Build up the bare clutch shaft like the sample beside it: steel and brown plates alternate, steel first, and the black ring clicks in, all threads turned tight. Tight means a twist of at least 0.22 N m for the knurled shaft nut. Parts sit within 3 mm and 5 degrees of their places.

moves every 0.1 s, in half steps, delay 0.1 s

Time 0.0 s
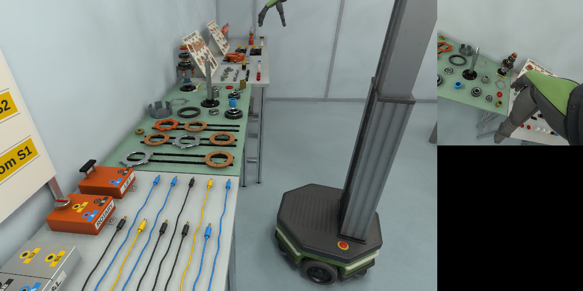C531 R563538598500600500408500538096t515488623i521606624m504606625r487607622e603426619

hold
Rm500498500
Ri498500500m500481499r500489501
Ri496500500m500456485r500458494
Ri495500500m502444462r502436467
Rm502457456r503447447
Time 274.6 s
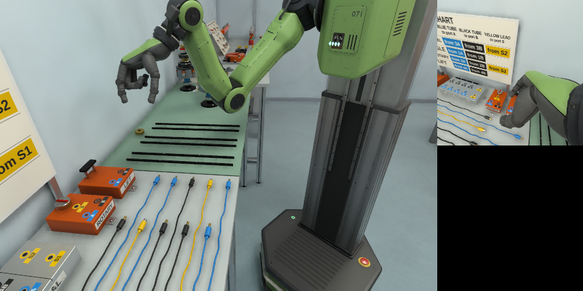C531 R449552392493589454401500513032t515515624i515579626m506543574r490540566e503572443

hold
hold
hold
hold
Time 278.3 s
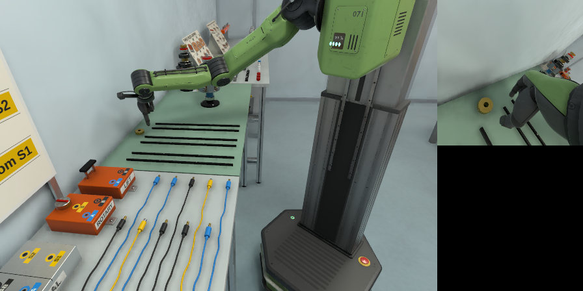C531 R419613496502600508469493595032t515515624i515579626m506543574r490540566e497566493

R465530482492478501500
R463536482492476501500
R469536484492480501500
R479530491494488502500
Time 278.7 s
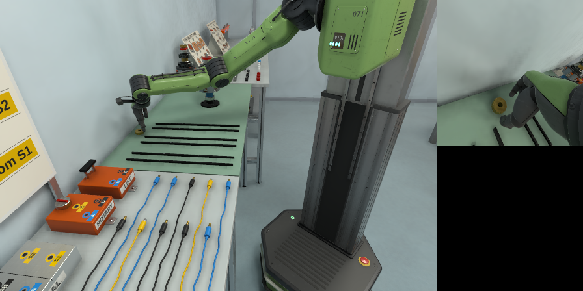C531 R413618493501600503457497590032t515515624i515579626m506543574r490540566e496566490

R488524493496492502500
R494516496
hold
R500502500500500500500
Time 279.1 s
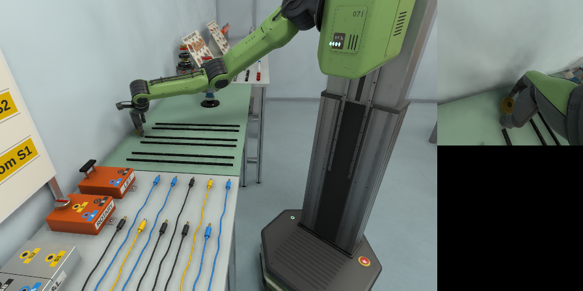C531 R410623491500600500451500587032t515515624i515579626m506543574r490540566e495566487

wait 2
Rt500509500i500491500
Rt500513500i500488500
Ri500487500
Rt499508500i500487500
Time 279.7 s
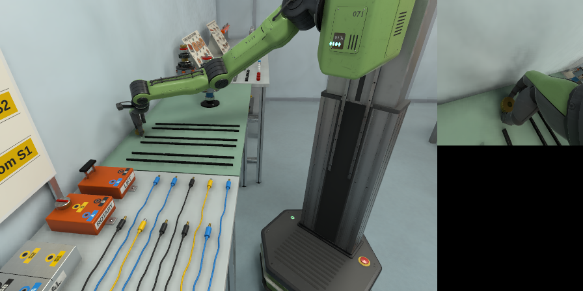C531 R410623491500600500451500587020t515522625i515572626m506543574r490540566e495566487

Rt500502499i500495499
R500500500t500508498i501490497m500500497r500500498
Rt501514496i502486495r500500497
Rt501516496
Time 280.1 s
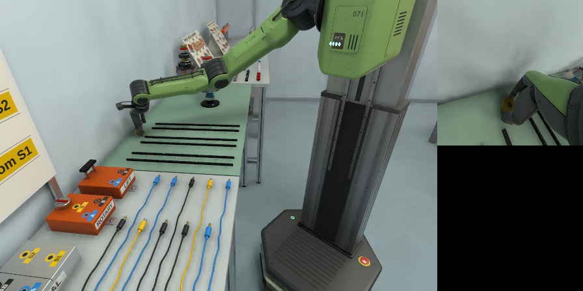C531 R410623491500600500451500587020t515522625i515569626m506543574r490540566e495566487

Rt501517496i502485496m500500497r500500497
Rm501500497r500500497
hold
Rm500500497r500500497
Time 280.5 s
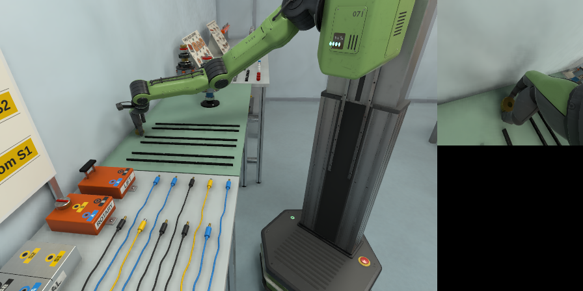C531 R410624491500600500451500587019t515523624i515569625m506544570r490540562e495566487

hold
Rm500500497r500501497
hold
R498498498m500500497r500501498
hold
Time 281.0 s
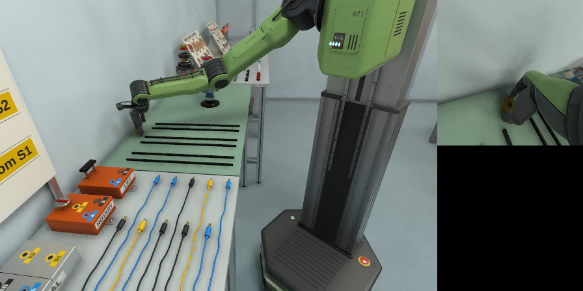C531 R410623491500600500451500587019t515523624i515569625m507544566r490541558e495566487

hold
Rm500501499r500501499
hold
R500496500
R502478496502502500500
R507458486502504498500
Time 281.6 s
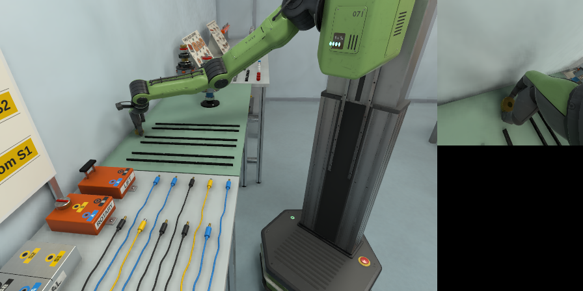C531 R410623491500600500451500587019t515523624i515569625m506544563r490542556e495566487

R521448459502500494500
R535448430501494492500
R544458411499488490500
R544466405495484488500
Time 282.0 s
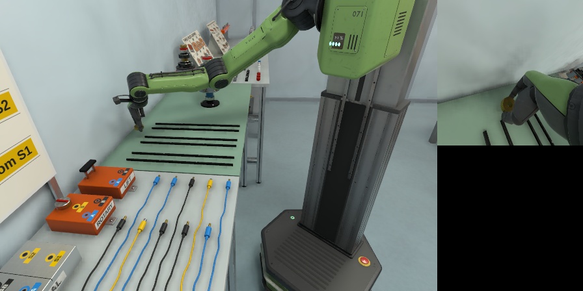C531 R414614483503600501450501587019t515523624i515569625m506544563r490542556e495567487

R543472399493478488500
R541470396493474488500
R539468396491470489500
R535464396491468489500
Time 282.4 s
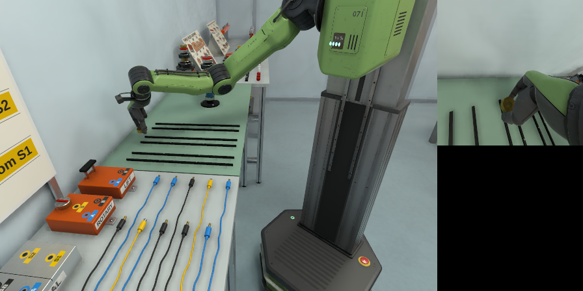C531 R423608464511599498438508578019t515523624i515569625m506544563r490542556e497571481

R531462396491466491500
R527458398489464491500
R522456401490462493500
R520452405490462497500
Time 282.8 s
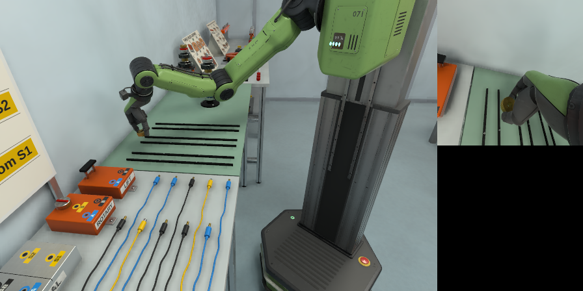C531 R429600443518598495422517561019t515523624i515569625m506544563r490542556e498573471

R518450409490462499500
R518448411490462499500
R516446415492462501500
R513442417492462503500
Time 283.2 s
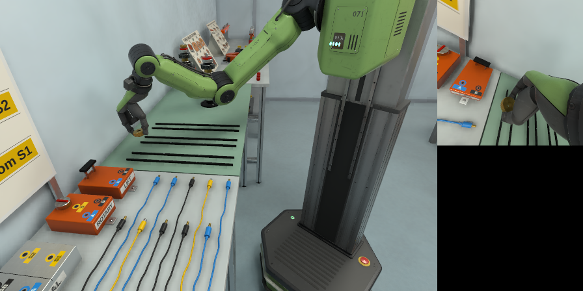C531 R433590424520598494409521536019t515523624i515569625m506544563r490542556e498571460

R513440421492462505500
R513438423493462508500
R515438427493462510500
R515434429493462510500
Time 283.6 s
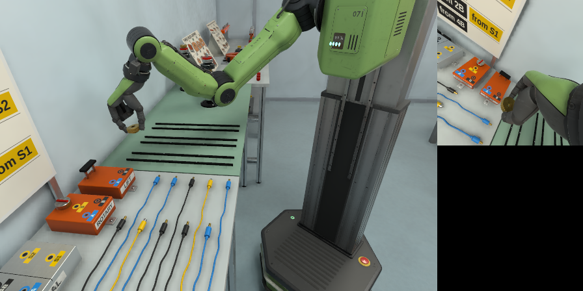C531 R436578408518598494402519509019t515523624i515569625m506544563r490542556e497568449

R515432431495464512500
R514430433495464512500
R516428435495464514500
R516432441497466514500
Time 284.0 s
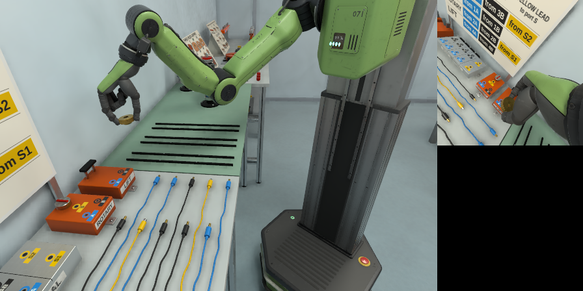C531 R438564394512599495402511482019t515523624i515569625m506544563r490542556e497562439

R513444455497474512500
R510460467497482510500
R507478482498490506500
hold
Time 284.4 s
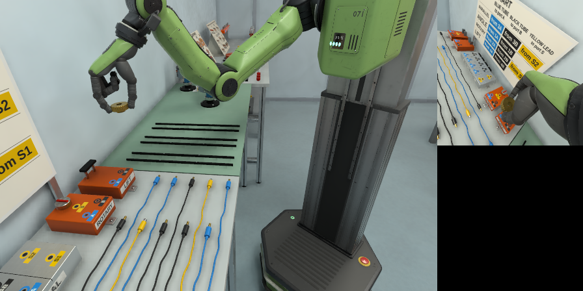C531 R440553385504600495407502464019t515523624i515569625m506544563r490542556e497557431

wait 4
R502500500
hold
hold
hold
B500500499
B500500494
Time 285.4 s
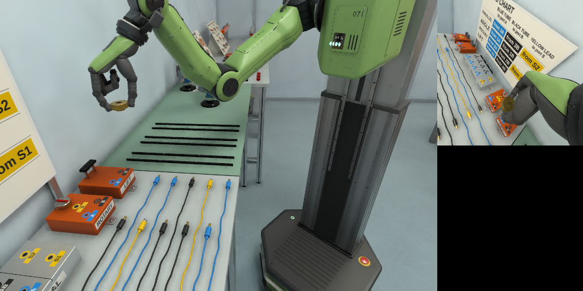C531 R441552384503600495407501462019t515523624i515569625m506544563r490542556e498557431

B500500485
B500500475
B500500467
B500500460
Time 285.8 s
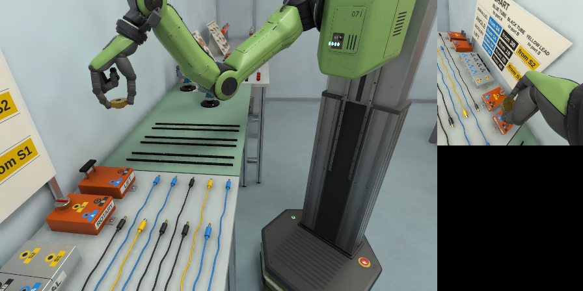C531 R439552390503600495406501465019t515523624i515569625m506544563r490542556e497557435

R500498502 B500500453
B500500446
B500500440
R502500502 B500500433
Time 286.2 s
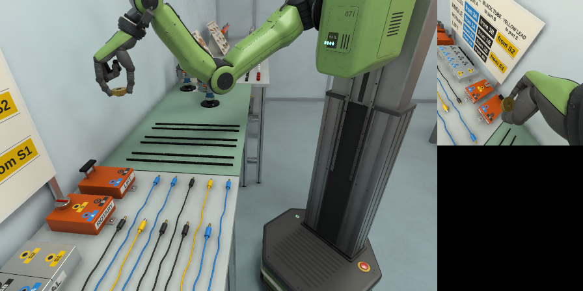C531 R432552412502600494402501478019t515523624i515569625m506544563r490542556e496557448

B500500428
B500500424
R500498502500500500500 B500500420
B500500417
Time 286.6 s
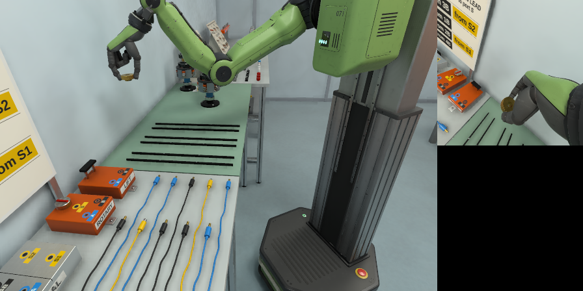C531 R428552447501600494400501498019t515523624i515569625m506544563r490542556e498557470

B500500414
B500500412
B500500412
B500500412
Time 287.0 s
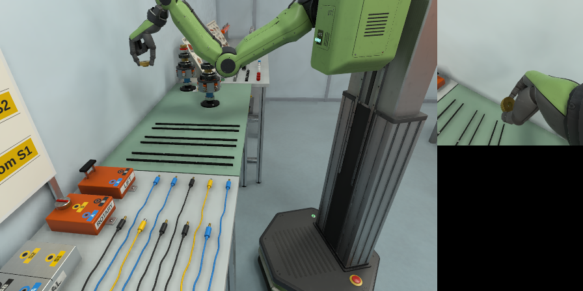C531 R432552489500600494403501522019t515523624i515569625m506544563r490542556e505557495

B500500412
B500500413
B500500416
B500500420
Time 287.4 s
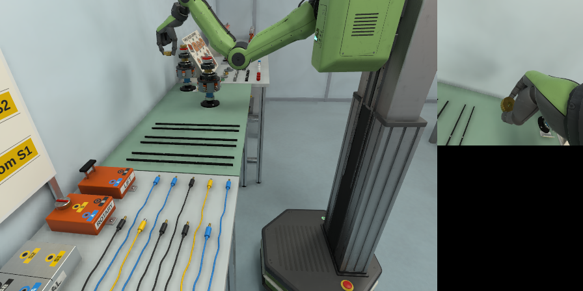C531 R447552530498600494411501546019t515523624i515569625m506544563r490542556e519557518

B500500424
B500500428
B500500433
B500500439
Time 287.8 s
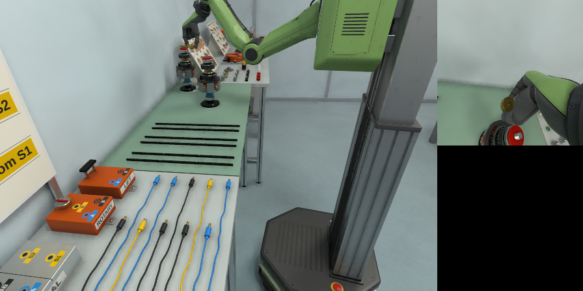C531 R466552559497600495422501562019t515523624i515569625m506544563r490542556e536557534

B500500446
R500498498 B500500454
B500500460
R498500498 B500500468
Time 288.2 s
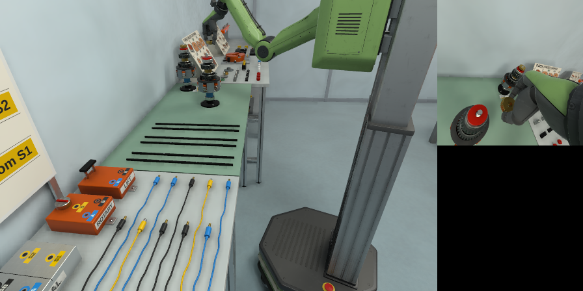C531 R488552583496600495435501576019t515523624i515569625m506544563r490542556e551557544

B500500476
B500500485
R498498498 B500500492
hold
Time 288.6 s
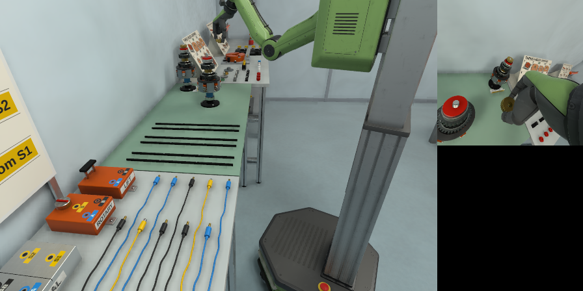C531 R498552591496600495440501580019t515523624i515569625m506544563r490542556e558557547

hold
hold
R489502483502492500500
R476506466502482498500
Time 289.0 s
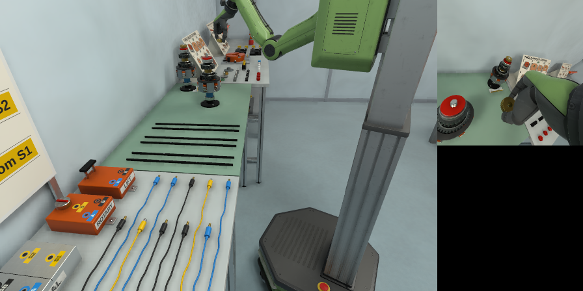C531 R499552591496600495441501581019t515523624i515569625m506544563r490542556e558557547

R461512445504472498500
R452516433504466498500
R449518427504462496500
R451518429504462496500
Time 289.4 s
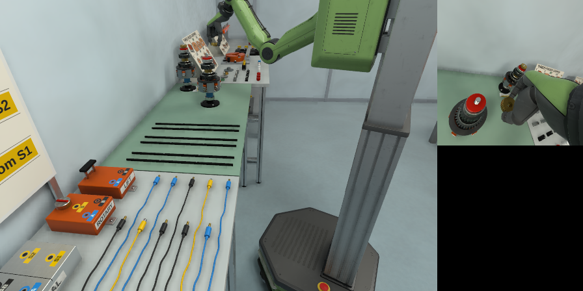C531 R490555579498600498425500566019t515523624i515569625m506544563r490542556e554559541

R460514441504470498500
R471510456502480498500
R485504477500490500500
R497500492500496500500
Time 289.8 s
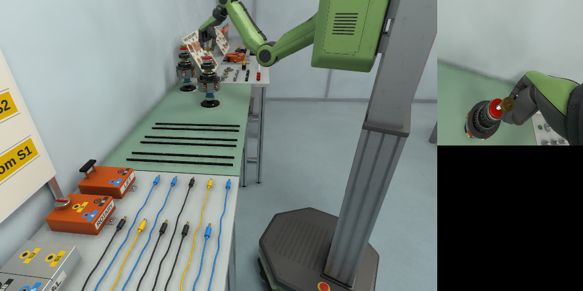C531 R483558569500600500414500551019t515523624i515569625m506544563r490542556e549560533

hold
hold
R495502492500498500500
R493504488500496500500
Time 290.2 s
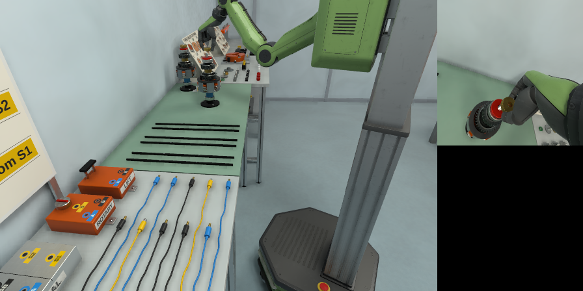C531 R483558569500600500413500550019t515523624i515569625m506544563r490542556e549560532

R495502490500496500500
R498500496
hold
hold
hold
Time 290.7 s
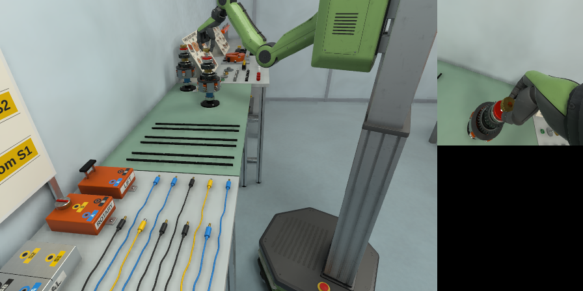C531 R482558567500600500412500548019t515523624i515569625m506544563r490542556e549561531

R500508498
R500518500
R500522500
R500522500
R500522502
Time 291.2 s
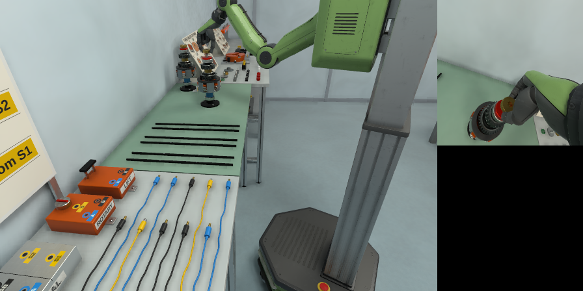C531 R482560567499600500412499548019t515523624i515569625m506544563r490542556e549562531

hold
Rt501515496i501494499m500501499r500501500
Ri501496499
Rt501508498i501492497m500500501r500500501
